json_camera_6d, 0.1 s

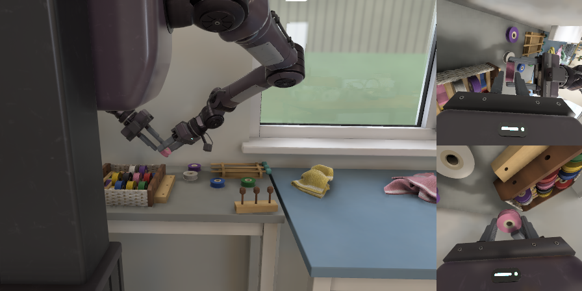R -188 13 1079, -81 53 25, -37 -11 -92, 51. L -215 -5 1075, 70 69 18, 72 -67 -20, 23. Camera 411, 1 -96 -27
{"right": {"position": [-0.188, 0.013, 1.079], "rotation": [0.462, 0.839, -0.287, -0.367, -0.114, -0.923], "gripper": 0.051}, "left": {"position": [-0.215, -0.005, 1.075], "rotation": [0.017, -0.265, 0.964, 0.716, -0.670, -0.197], "gripper": 0.023}}

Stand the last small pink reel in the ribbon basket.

{"right": {"position": [-0.187, 0.013, 1.079], "rotation": [0.461, 0.840, -0.288, -0.366, -0.116, -0.923], "gripper": 0.041}, "left": {"position": [-0.203, 0.006, 1.079], "rotation": [0.016, -0.268, 0.963, 0.717, -0.669, -0.198], "gripper": 0.038}}
